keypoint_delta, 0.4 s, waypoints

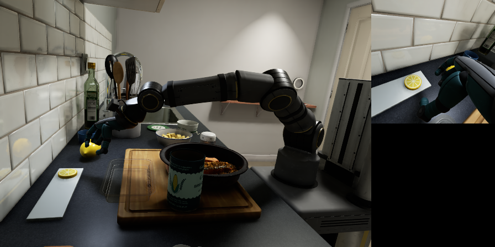R -227 238 588, -35 87 -35, -71 0 70, 35, tips 13 7 94, 13 73 95, 5 37 62. Base. Camera 314, 2 24 97, 100 -9 0

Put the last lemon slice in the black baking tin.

R444538494512499495510499478t501500499i500500500m500500500 B500500500
